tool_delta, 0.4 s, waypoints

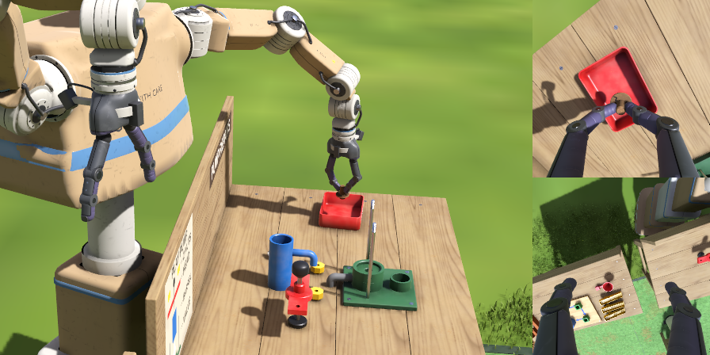R -185 505 1111, 3 100 -1, 44 0 90, 126, tips 0 -74 146, 0 74 147. L 236 938 2134, 6 99 9, 81 0 -59, 9, tips 0 12 146, 0 -13 146. Base. Camera 1034, 1 40 92, 100 -3 0

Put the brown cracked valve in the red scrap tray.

R500500500 L503498519500500500491t500491496i500514494 B500500500
